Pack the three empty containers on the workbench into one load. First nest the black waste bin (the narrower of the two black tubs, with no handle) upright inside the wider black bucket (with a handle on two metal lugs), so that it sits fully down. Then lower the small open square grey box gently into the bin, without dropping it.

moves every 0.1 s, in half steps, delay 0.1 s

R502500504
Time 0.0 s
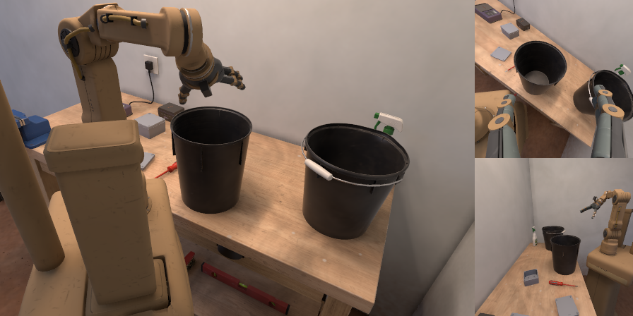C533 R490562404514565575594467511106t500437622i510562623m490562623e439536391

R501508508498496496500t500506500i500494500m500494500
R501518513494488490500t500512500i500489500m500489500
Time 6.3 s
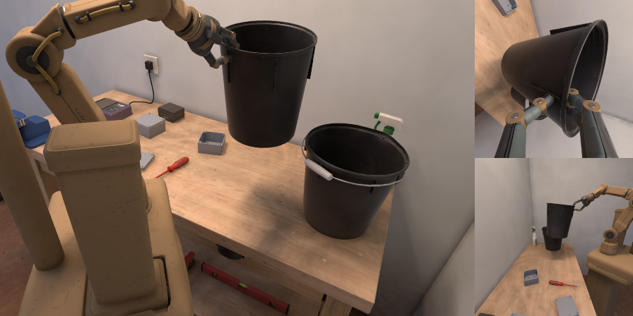C533 R499550431559555559539417539001t500493620i510510623m490508623e420541381

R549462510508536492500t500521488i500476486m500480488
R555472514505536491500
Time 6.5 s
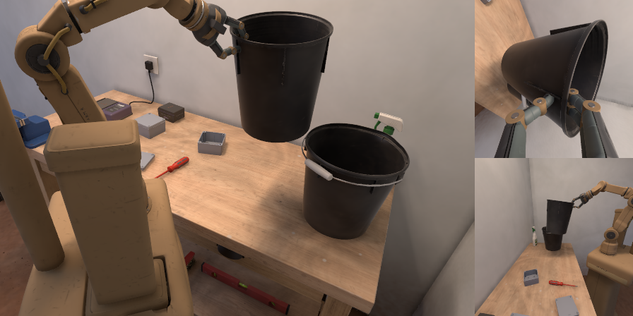C533 R505545432567553552542415532001t500493620i510509623m490508623e424540380

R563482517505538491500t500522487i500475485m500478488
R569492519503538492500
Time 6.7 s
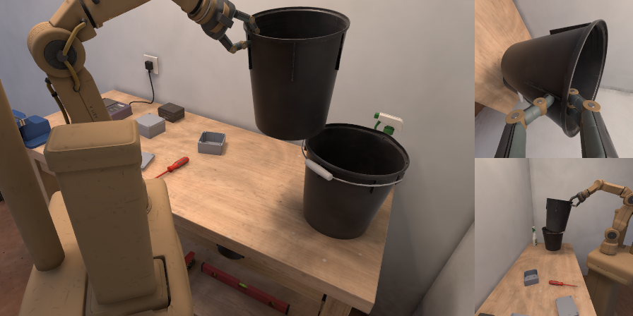C533 R511542433575551542545414525001t500493620i510509623m490508623e429538380

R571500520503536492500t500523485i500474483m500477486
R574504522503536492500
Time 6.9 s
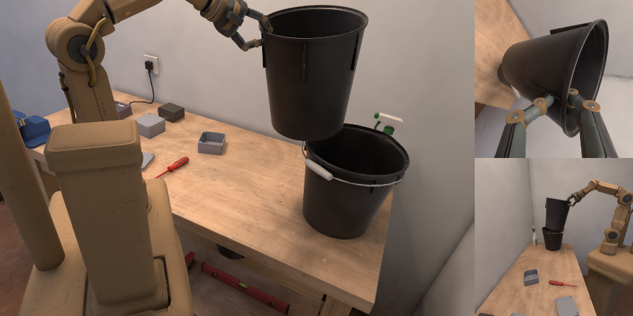C533 R519542435581550532547413518001t500493620i510509623m490508623e436537384

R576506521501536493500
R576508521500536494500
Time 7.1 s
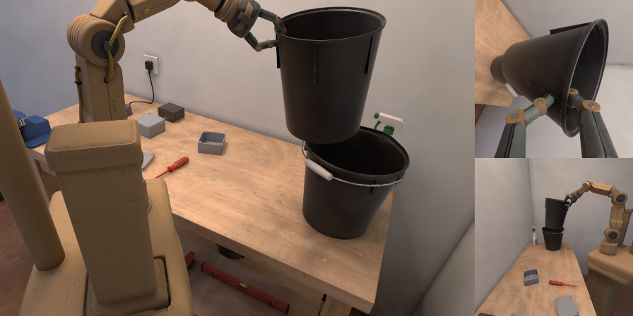C533 R527543436585549521547413511001t500493619i510509623m490508623e442536389

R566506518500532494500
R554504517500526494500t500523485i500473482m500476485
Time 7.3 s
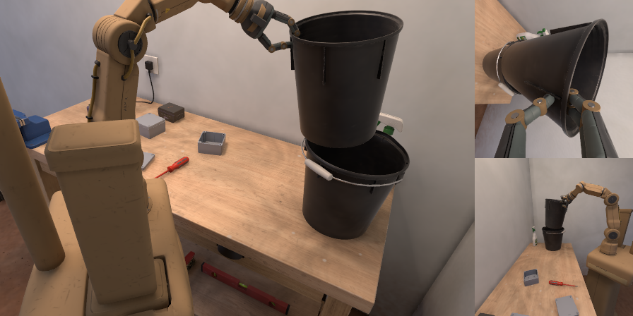C533 R535544438587548509548412505001t500493619i510509623m490508623e450537397

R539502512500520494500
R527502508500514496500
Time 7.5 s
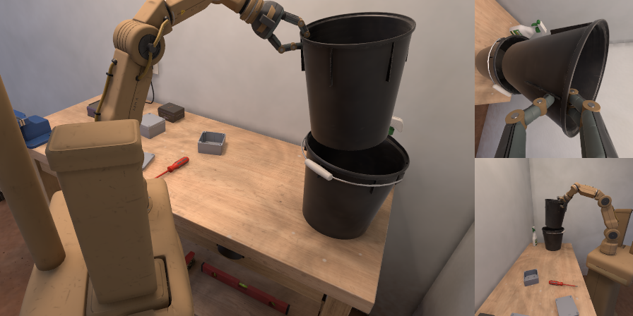C533 R541544440588548501548412501001t500493619i510509623m490508623e456540403

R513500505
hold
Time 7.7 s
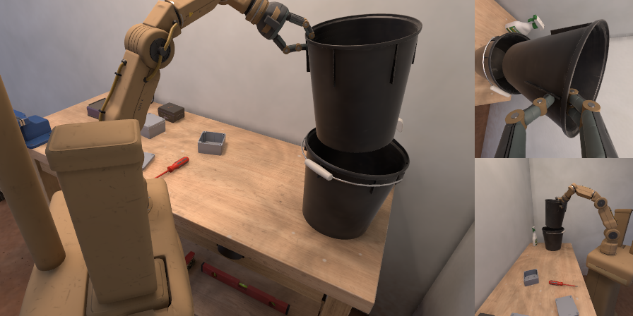C533 R543545440588548498548412498000t500493619i510509623m490508623e460542407

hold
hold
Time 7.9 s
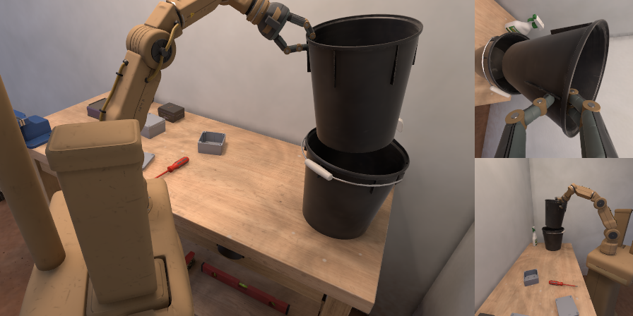C533 R543545440588547498547412498000t500493619i510509623m490508623e460543408

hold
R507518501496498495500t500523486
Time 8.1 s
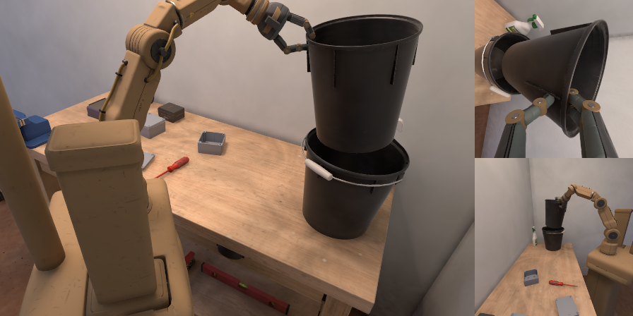C533 R543545440588547498547412498001t500493619i510509623m490508623e460543408

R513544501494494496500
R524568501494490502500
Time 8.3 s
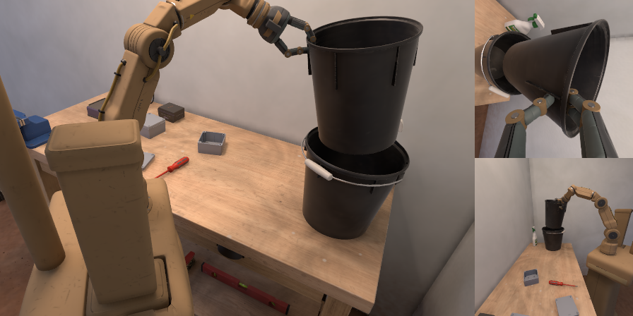C533 R544548440588547498547412500000t500494619i510509623m490508623e459542407

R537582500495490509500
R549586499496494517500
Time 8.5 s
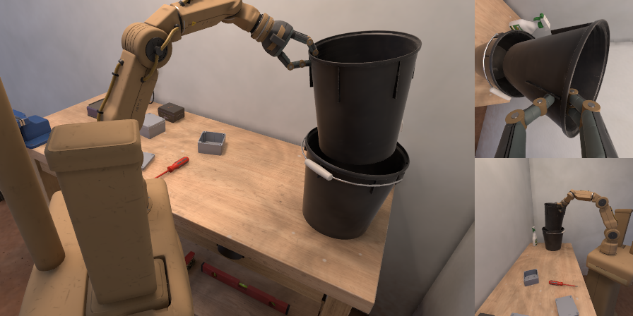C533 R547556440587549500549413504000t500494619i510509623m490508623e459541405

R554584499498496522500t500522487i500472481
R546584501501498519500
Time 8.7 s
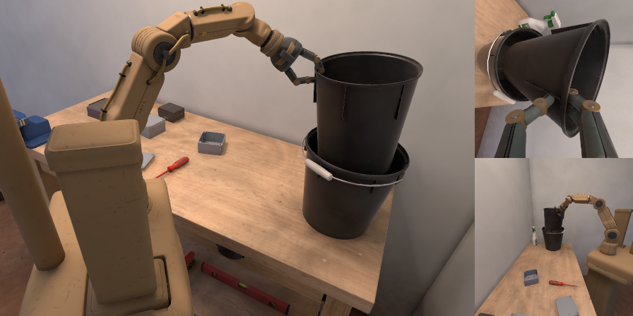C533 R553566439583556501556417506000t500494619i510509623m490508623e463543406

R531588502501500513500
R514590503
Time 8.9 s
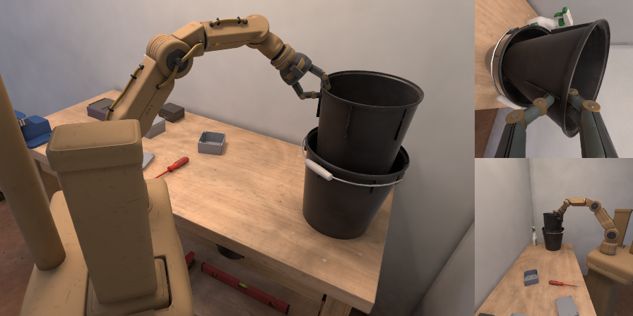C533 R558576439578562502562422505000t500494619i510509623m490507623e469547408

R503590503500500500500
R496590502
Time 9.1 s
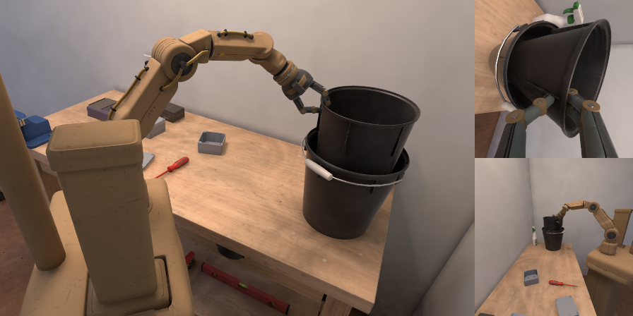C533 R559587439577564502564423505000t500493619i510509623m490507623e471548409

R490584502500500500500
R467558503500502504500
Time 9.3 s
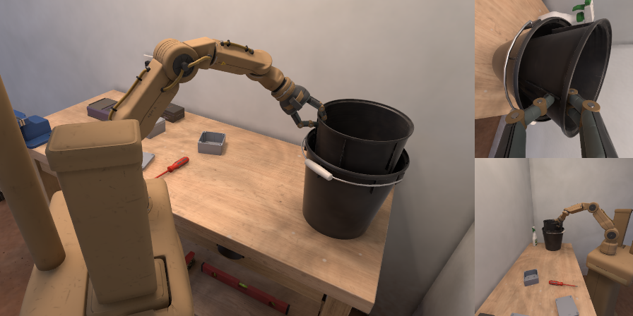C533 R559597439577564502564423505000t500493619i510509623m490507623e472549409

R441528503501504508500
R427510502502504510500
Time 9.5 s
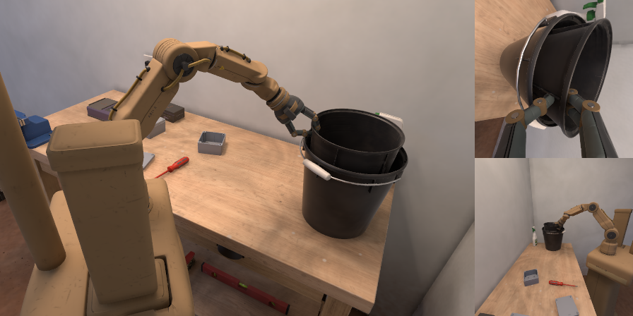C533 R554603439575566501566425505000t500494619i510508623m490507623e471549409

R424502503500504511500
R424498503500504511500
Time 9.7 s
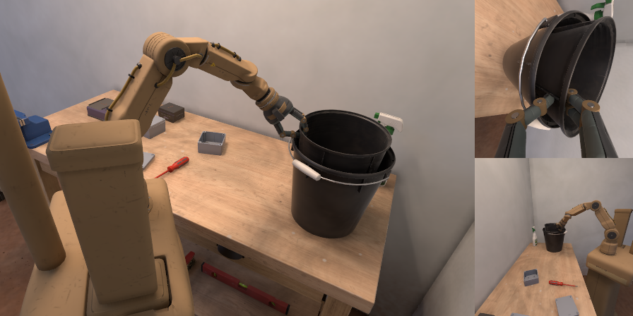C533 R546604439572569501569428503000t500493619i510508623m490507623e467546408

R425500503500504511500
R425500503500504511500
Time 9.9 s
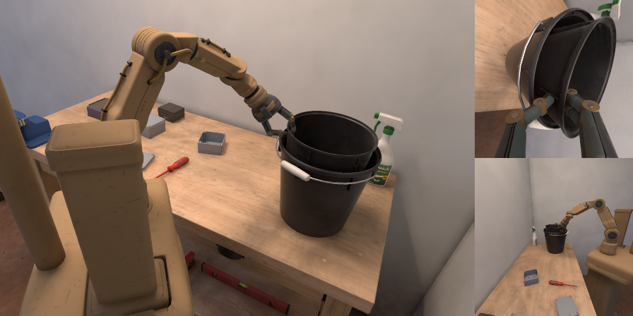C533 R538604440569572500572431502000t500493620i510508622m490507622e463543407

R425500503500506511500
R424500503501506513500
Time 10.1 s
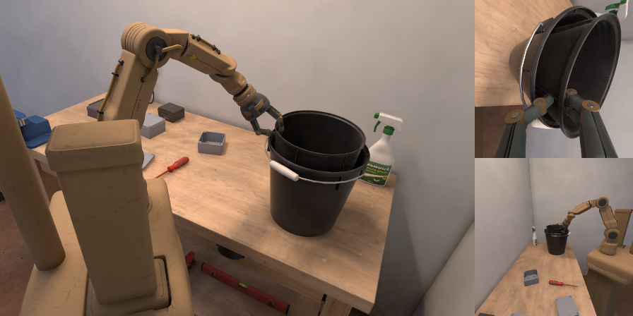C533 R530604440566575499575434501000t500493620i510507622m490506622e459541405

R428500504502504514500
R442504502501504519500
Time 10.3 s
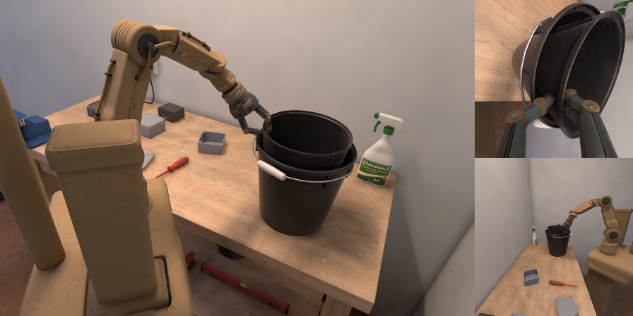C533 R522604440562578499578438499000t500493620i510506622m490506622e455540404

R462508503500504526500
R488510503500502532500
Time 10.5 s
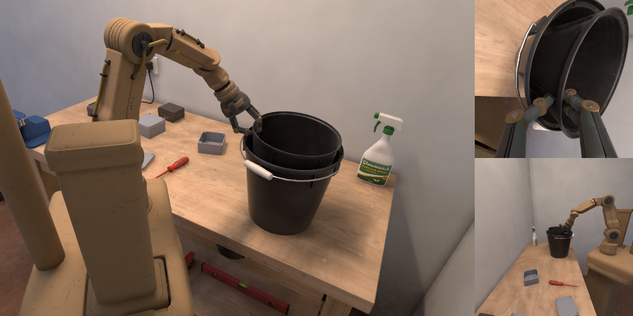C533 R516605440556583498583444498000t500493620i510506621m490506622e453539402

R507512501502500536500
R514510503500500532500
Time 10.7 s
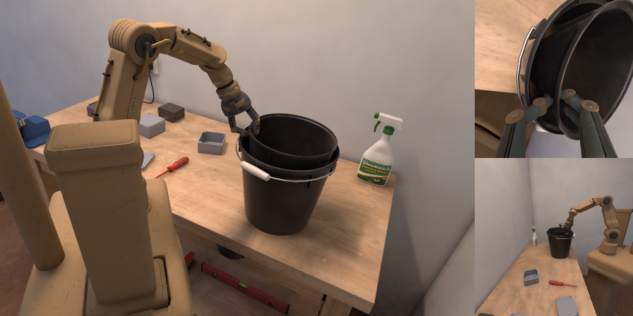C533 R515607440545589498589455497000t500493620i510505621m490506622e454539403

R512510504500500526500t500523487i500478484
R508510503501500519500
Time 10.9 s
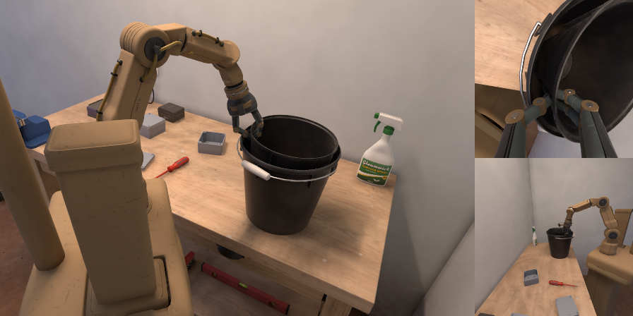C533 R516608440534594498594466497000t500493620i510504620m490505621e458541405

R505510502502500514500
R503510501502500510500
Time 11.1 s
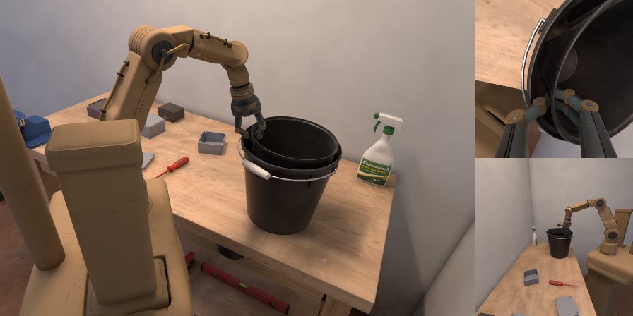C533 R517609440527596499596473497000t500492621i510504620m490505621e462543406

R503510501500500506500t500519490i500484490m500484491
R503506501t500507497i500494497m500494497
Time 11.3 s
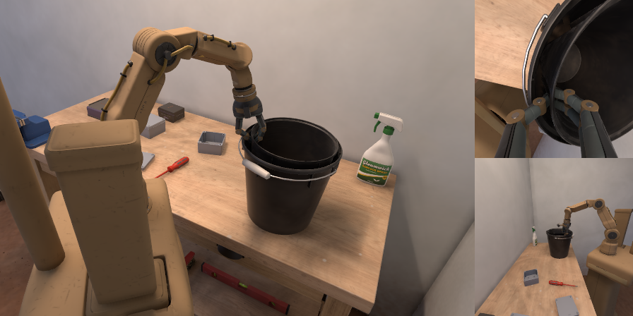C533 R517610440524597499597476497000t500492621i510504620m490505621e463544407

Rt500499500i500501500m500501500
R503502501500500500500t500499500i500501500m500501500
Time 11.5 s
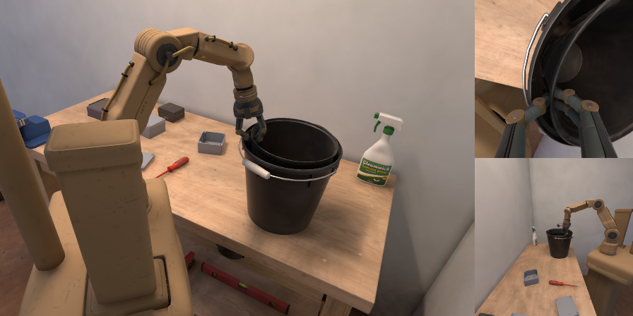C533 R517611440523597499597477497000t500492621i510504620m490505621e464544407

Rt500498500i500502500m500502500
Rt500498500i500502500m500502500
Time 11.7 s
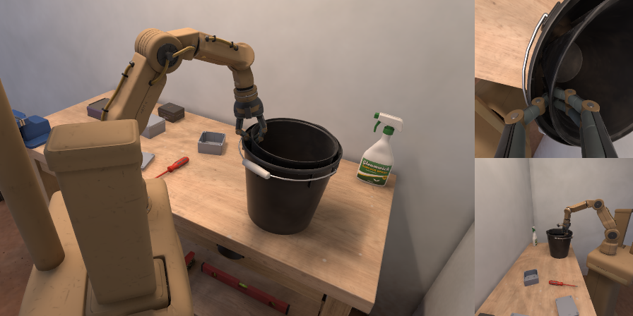C533 R517610440522597499597478497001t500490621i510505621m490506621e464544407

Ri500502500m500502500
Rt500498499
hold
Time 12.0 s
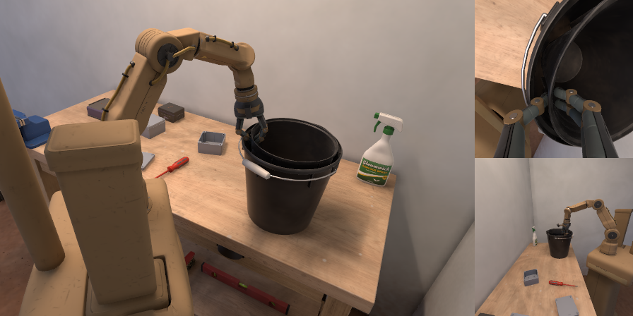C533 R517610440522597499597478497004t500489621i510507620m490508621e464544407

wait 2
Rt500499500
hold
R497500503t500496500i500504500m500504500
R494484502t500491501i500509502m500508501
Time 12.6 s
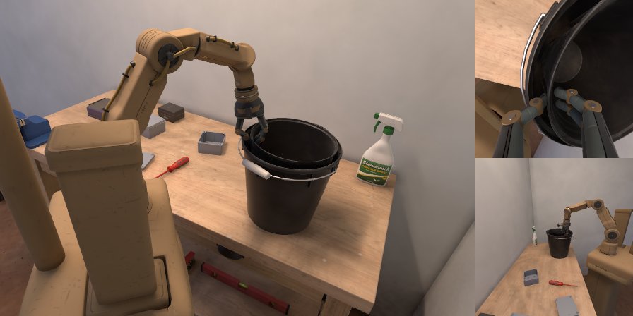C533 R517610440522598499597478497005t500488620i510507620m490509621e464544407

R493464503500500496500t500489501i500509502m500509501
R488446507499498487500t500491501i500508502m500507501
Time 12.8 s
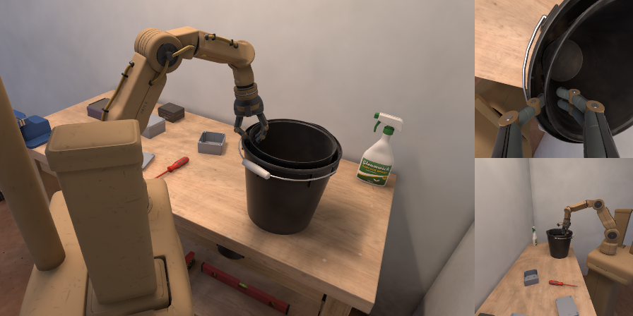C533 R517608440523597499597477497016t500482621i510512621m490513622e464544407

R484440513498494479500t500497501m500504501
R477460533501482480500t500502501
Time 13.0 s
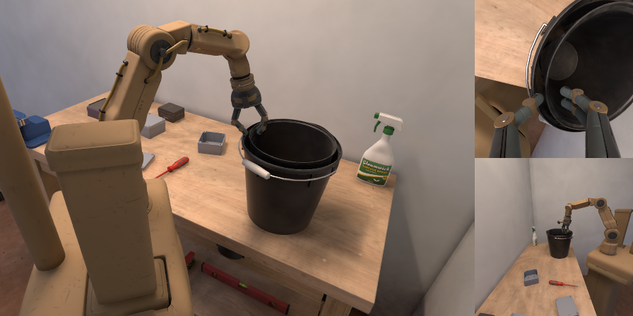C533 R516601441528596499596472499025t500477622i510516622m490517622e461542406

R472484553501470487500
R469498562503464490500
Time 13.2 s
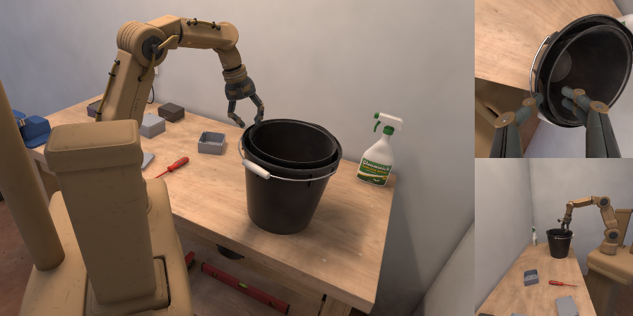C533 R513598445535594502593465507025t500478622i510518623m490518623e457541405

R470502564503464492500
R471502562503464492500
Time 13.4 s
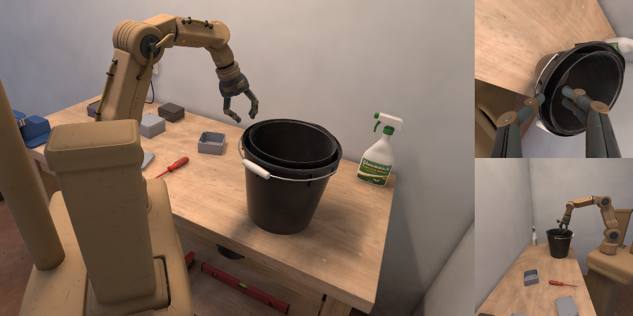C533 R510598452538592508590461519024t500480622i510518623m490518623e455540405

R472502563505462491500
R470504564506462493500
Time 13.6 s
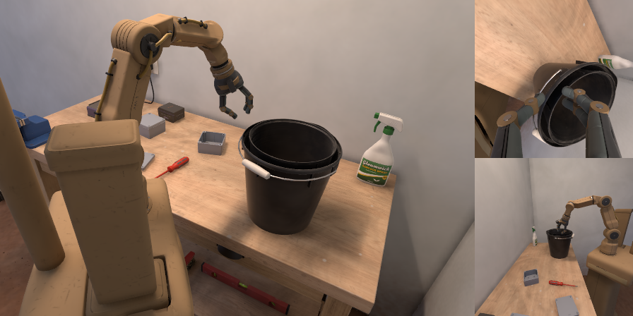C533 R506598458540591514585458531024t500480622i510518623m490518623e454540407

R472502563507462495500
R472502563508462494500
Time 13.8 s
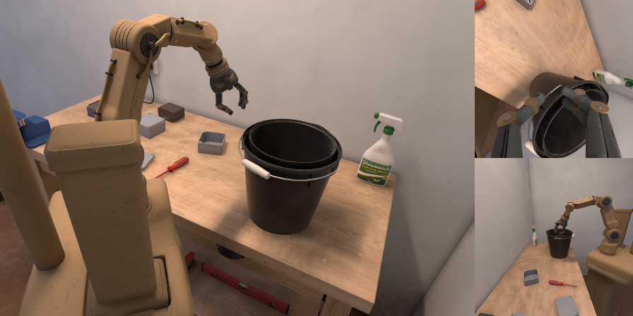C533 R503598465539589521579455542024t500480622i510518623m490518623e453541408

R472504563508464494500
R472508563508462494500
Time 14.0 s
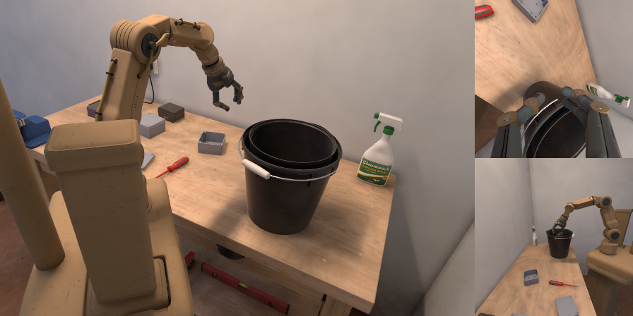C533 R500598472538588529571452551024t500480622i510518623m490518623e453541409

R472514563508462494500
R473524565509462496500
